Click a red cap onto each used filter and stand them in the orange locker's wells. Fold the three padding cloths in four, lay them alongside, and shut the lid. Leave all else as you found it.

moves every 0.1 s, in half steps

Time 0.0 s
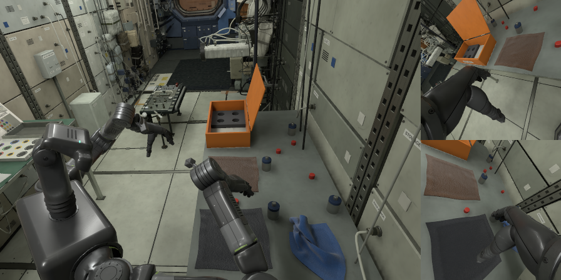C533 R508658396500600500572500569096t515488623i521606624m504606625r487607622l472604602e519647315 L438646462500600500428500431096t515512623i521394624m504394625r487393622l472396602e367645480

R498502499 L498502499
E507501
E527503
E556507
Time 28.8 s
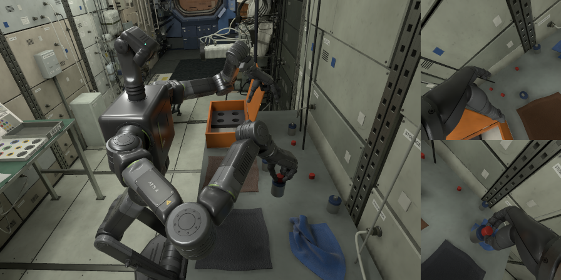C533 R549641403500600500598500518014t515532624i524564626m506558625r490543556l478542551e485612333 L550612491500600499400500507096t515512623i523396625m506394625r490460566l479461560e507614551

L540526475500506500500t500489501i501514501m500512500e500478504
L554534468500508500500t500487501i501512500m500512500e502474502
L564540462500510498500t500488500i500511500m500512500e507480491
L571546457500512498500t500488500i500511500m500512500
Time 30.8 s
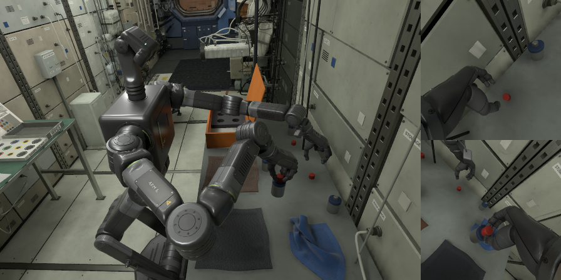C533 R549641403500600500598500518014t515532624i524564626m506558625r490543556l478542551e485612333 L603674462499600500405499532047t515484624i524422625m506423625r490460566l479460560e516630516

L498568502
L498550502
L496528500
hold
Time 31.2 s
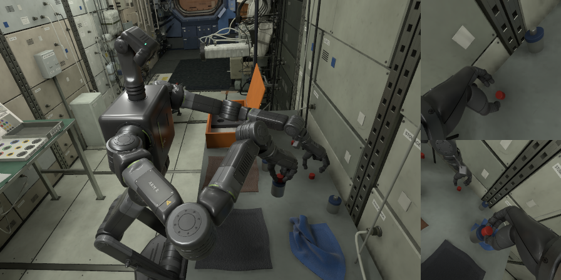C533 R549641403500600500598500518014t515532624i524564626m506558625r490543556l478542551e485612333 L603685462500600500405500532047t515484624i524422625m506423625r490460566l479460560e515634514

L498502502
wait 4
L496500502
hold
hold
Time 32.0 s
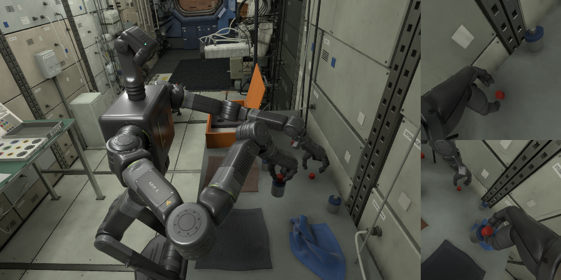C533 R549641403500600500598500518014t515532624i524564626m506558625r490543556l478542551e485612333 L603685462500600500405500532047t515484624i524422625m506423625r490460566l479460560e515635515

L498502502
Rt503518494m500499499
hold
L498510500
L498528500
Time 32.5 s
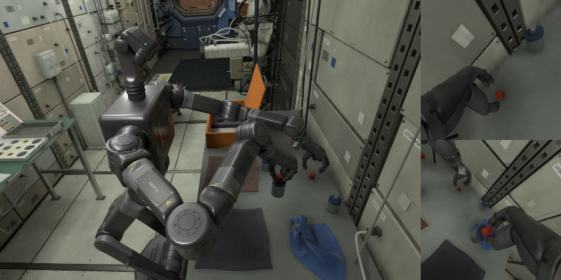C533 R549641403500600500598500518014t515532624i524564626m506558625r490543556l478542551e485612333 L603685462500600500405500532047t515484624i524422625m506423625r490460566l479460560e515635515

L496544500
L496548500
L498538502
L498520500
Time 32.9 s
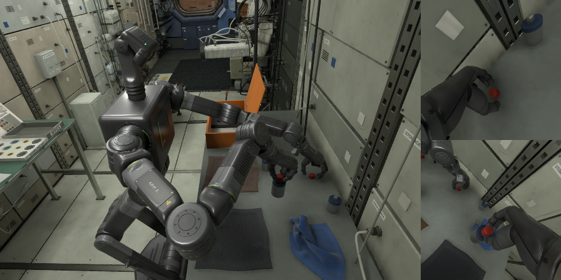C533 R549641403500600500598500518014t515532624i524564626m506558625r490543556l478542551e485612333 L603694462500600500405500532047t515484624i524422625m506423625r490460566l479460560e514638512

hold
hold
hold
Lt500497500i500503500m500503500
Lt500495500i500505500m500505500
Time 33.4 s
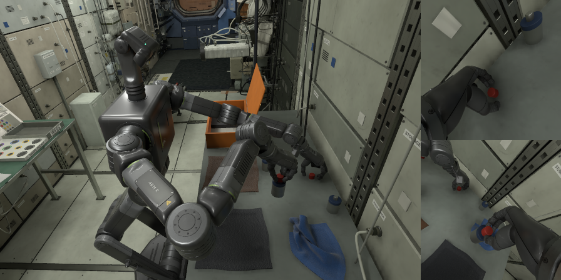C533 R549641403500600500598500518014t515532624i524564626m506558625r490543556l478542551e485612333 L602694462500600500405500532044t515483624i524424625m506424625r490460566l479460560e513638512

Li500505500
Lt500496500i500505500m501505500
Lt500496500i500505500m501505500
Li500505500m500505500
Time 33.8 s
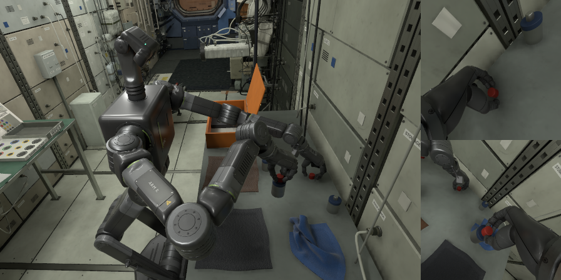C533 R549641403500600500598500518014t515532624i524564626m506558625r490543556l478542551e485612333 L602694462500600500405500532033t515478624i524430625m507431625r490460566l479460560e513638512

Lt500497500i500505500m500505500
Lt500496500i500505500m500505500
Li500505500m500505500
Lt500496500i500505500m500505500
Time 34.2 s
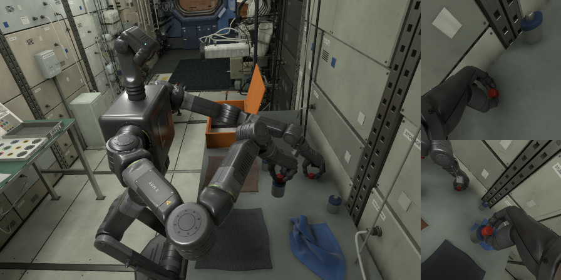C533 R549641403500600500598500518014t515532624i524564626m506558625r490543556l478542551e485612333 L603694462500600500405500532023t516474624i524436625m506437625r490460566l479460560e513638512

Lt500496500i500505500m500505500
Lt499501500i500505500m500501500
Li500506500
L498502502t500493498i499503499m500504498
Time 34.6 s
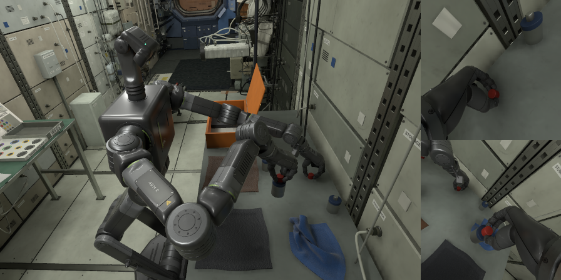C533 R549641403500600500598500518014t515532624i524564626m506558625r490543556l478542551e485612333 L603694462500600500405500532021t515476624i524441626m506438626r490460566l479460560e513638512

Lt502480495i498505497m499509496r500499498l500500498
Lr500500497
Lt502481494i499507497m499509496r500500497l501500497
Lt501481494i499509497m500510496r500500497
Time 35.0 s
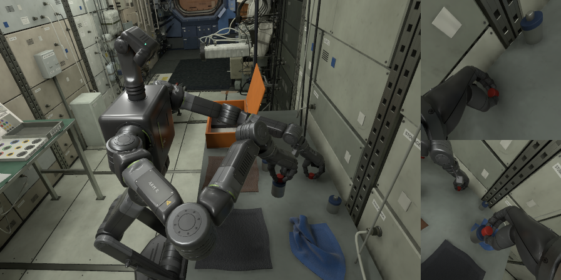C533 R549641403500600500598500518014t515532624i524564626m506558625r490543556l478542551e485612333 L603694462500600500405500532016t516471624i524440625m506439625r490460563l479460557e513638512

L498492502i499510497m500511496r500500497l501499498
L496478502t501481494m500511495r500500497l500500498
L494460502t501480494r500500497l500500498e507480522
L492442505m500511495l500500498
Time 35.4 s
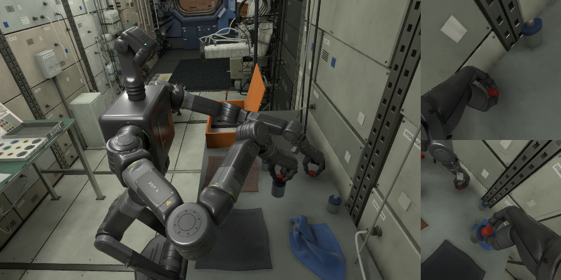C533 R549641403500600500598500518014t515532624i524564626m506558625r490543556l478542551e485612333 L602689462500600500405500532016t516471624i524441625m506439625r490460559l479460554e514637514

L485428509t501479493i498510496r500499497l500499498
L471422512t501478493m499512495l500499498
L453430519t501476492i497511496l500499498
L436442528t502474491i497512496m499514494r500499499l500499498
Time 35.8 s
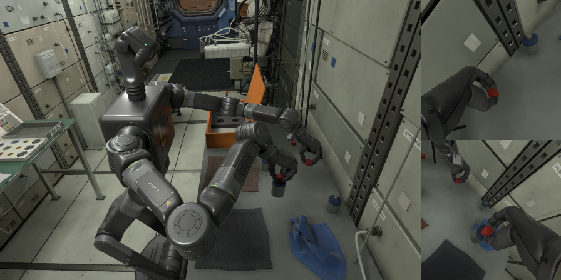C533 R549641403500600500598500518014t515532624i524564626m506558625r490543556l478542551e485612333 L596675465501600500405500532015t516470624i524441625m505440625r490459557l478459552e514633523

L424456533t502474490
L418464535i498513495r500498499
L416470534m500514493
L416474534e470494568
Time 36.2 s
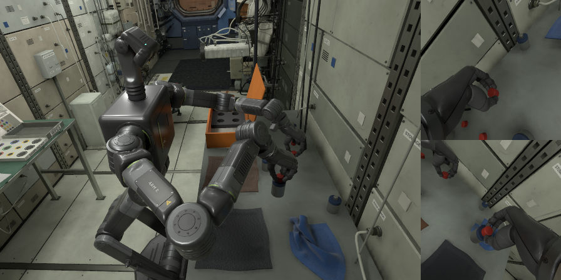C533 R549641403500600500598500518014t515532624i524564626m506558625r490543556l478542551e485612333 L580667471501600500405501532015t516470624i524441625m506439625r490457556l478458551e508634538

L414484534
L412498536
L414512534498500502500
L424520531
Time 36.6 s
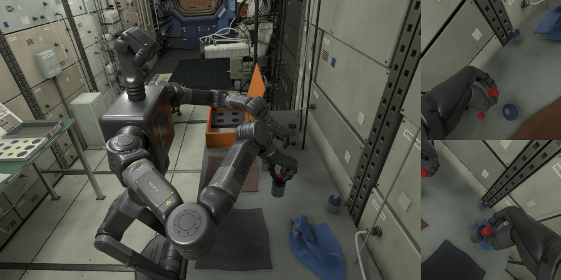C533 R549641403500600500598500518014t515532624i524564626m506558625r490543556l478542551e485612333 L564666478501600500405501532015t516470624i524441625m506439625r490457556l478458551e501635551

L436524526
L451520519
L469514512
L484508505
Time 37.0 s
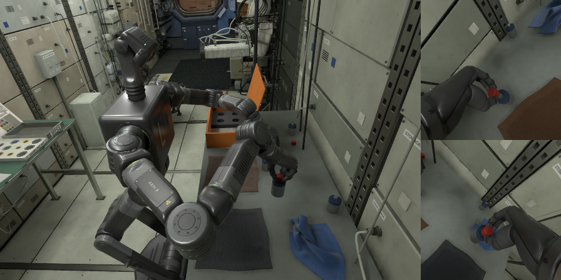C533 R549641403500600500598500518014t515532624i524564626m506558625r490543556l478542551e485613333 L555670481500600499405500532015t516470624i524441625m506439625r490457556l478458551e494636558

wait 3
L498500500
L498502500
L498506500
L498512500
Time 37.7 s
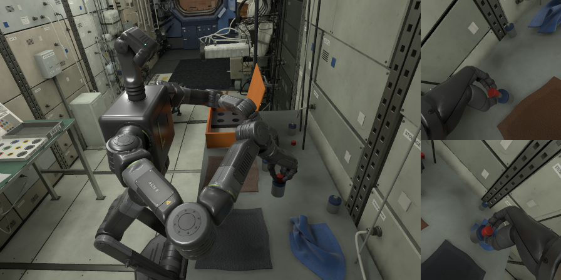C533 R549641403500600500598500518014t515532624i524564626m506558625r490543556l478542551e485612333 L555670481500600499405500532015t516470624i524441625m506439625r490457556l478458551e494637558

L498514500
L498514498
L498512498
L498512500t501475491r499499500
